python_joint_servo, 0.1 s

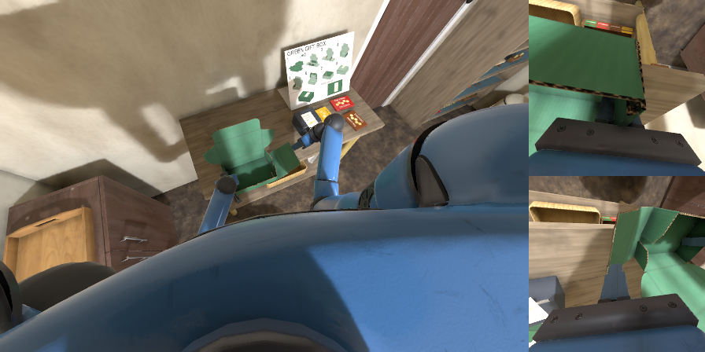R joints 25 6 103 32 -105 -41, 482 -281 918, 23 45 -86, -47 83 31, 0. L joints -31 -9 102 -19 -70 41, 445 70 822, 49 5 -87, -12 99 0, 14. Torso joints 734. Base. Head -16 67. Camera 84 -16 1635, 38 -11 -92, -28 -96 0
right.servo_j([0.445, 0.109, 1.792, 0.558, -1.840, -0.723])
right.gripper.move(0.000)
left.servo_j([-0.550, -0.151, 1.783, -0.324, -1.229, 0.713])
left.gripper.move(0.014)
torso.move(0.734)
base.move(0.000, 0.000, 0.000)
head.move(-0.279, 1.170)

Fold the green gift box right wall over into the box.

right.servo_j([0.541, 0.171, 1.602, 0.670, -1.798, -0.546])
right.gripper.move(0.002)
left.servo_j([-0.553, -0.151, 1.763, -0.341, -1.207, 0.729])
left.gripper.move(0.012)
